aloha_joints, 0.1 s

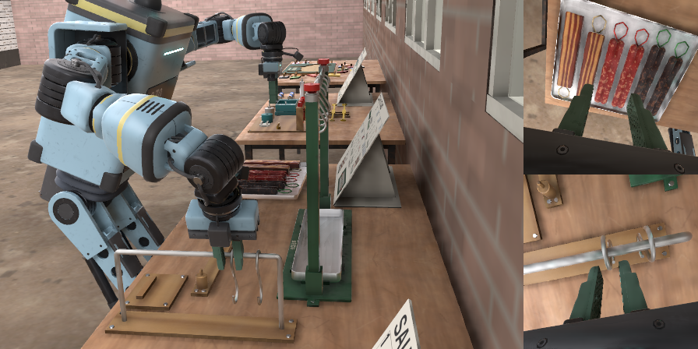R joints 108 79 -106 65 118 -78 -111, 413 -608 150, -1 35 -94, 100 1 0, 20. L joints 136 77 -111 129 95 -89 50, 368 354 273, 0 1 -100, 0 -100 -1, 40. Torso joints 442. Base. Camera 617 -1490 576, -15 95 -29, 99 15 -4
[2.369, 1.345, -1.933, 2.246, 1.656, -1.552, 0.880, 0.36, 1.876, 1.387, -1.845, 1.138, 2.060, -1.355, -1.946, 0.18, 0.442, 0.000, 0.000, 0.000]

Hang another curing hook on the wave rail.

[2.370, 1.345, -1.933, 2.246, 1.656, -1.552, 0.880, 0.36, 1.860, 1.384, -1.846, 1.145, 2.065, -1.334, -1.945, 0.18, 0.442, 0.000, 0.000, 0.000]
